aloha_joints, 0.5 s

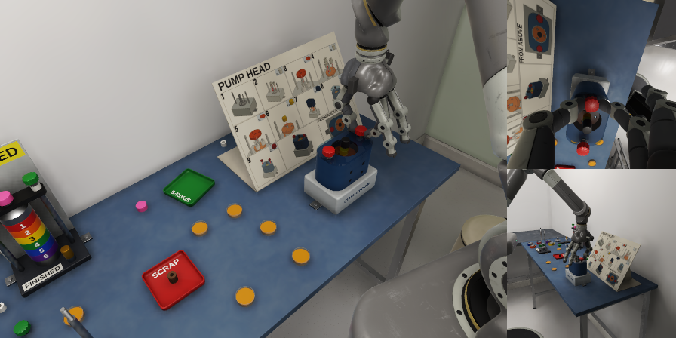R joints -3 31 -22 107 -1 54 116, 559 -140 171, -3 -1 -100, -92 -39 3, 20, tips 0 -23 175, 30 95 176, 0 21 177, -30 96 176. Torso joints 857. Base. Camera -13 329 703, 70 -23 -68, -37 -92 -7
[-0.048, 0.538, -0.384, 1.865, -0.011, 0.946, 2.027, 0.13, 0.000, -0.023, 0.175, 0.030, 0.095, 0.176, 0.000, 0.021, 0.177, -0.030, 0.096, 0.176, 0.857, 0.000, 0.000, 0.000]

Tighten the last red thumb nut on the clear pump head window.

[-0.064, 0.540, -0.406, 1.861, 0.000, 0.958, 2.097, 0.05, 0.000, -0.020, 0.174, 0.030, 0.094, 0.176, 0.000, 0.015, 0.176, -0.030, 0.095, 0.176, 0.858, 0.000, 0.000, 0.000]
